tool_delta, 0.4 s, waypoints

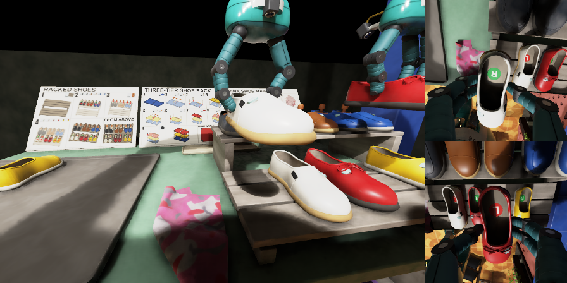R 327 -25 296, -1 100 -1, 98 1 18, 45, tips 0 -30 145, 12 32 146, -12 33 146. L 63 1 250, 1 100 0, 98 -1 18, 46, tips 0 26 145, 12 -36 146, -12 -38 146. Base. Head 0 15. Camera 201, 0 26 97, 100 0 0

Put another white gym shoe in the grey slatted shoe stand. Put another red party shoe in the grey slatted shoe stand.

R494515596504499504485t500524492i500481496m500479495 L515526572501501498485t500475490i500520496m500522496 B500500500
